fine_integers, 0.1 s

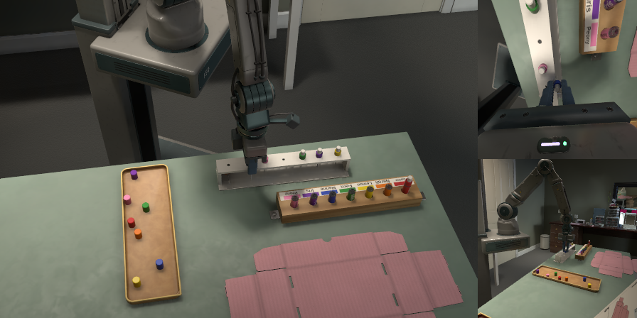R 374 -275 70, 0 0 -100, 49 -87 0, 15. Base. Camera 659 -1085 1091, -24 61 -76, 93 37 0
37414,-27500,6976,-30373,-8014,27,1496,0,0,0

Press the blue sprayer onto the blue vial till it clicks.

37942,-27654,9295,-30505,-7482,31,0,-1,-1,3
